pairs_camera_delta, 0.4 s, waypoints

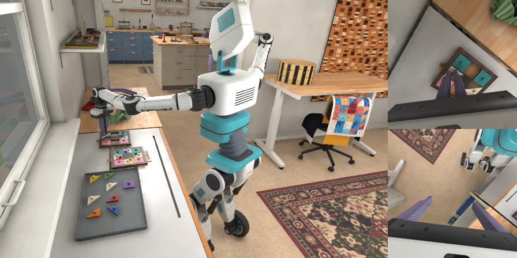R 161 -421 1805, -5 90 44, -70 28 -66, 128. L -538 23 1559, -5 90 44, 48 -36 80, 11. Base. Camera 786, 5 -90 -44

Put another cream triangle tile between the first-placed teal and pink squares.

R: position x=+0 y=+1 z=-1 | L: position x=-1 y=+20 z=+10 rotation rx=-0.2 ry=-0.1 rz=+0.0 grip=+15 | base forward=+1 left=+0 turn_left=+0.0
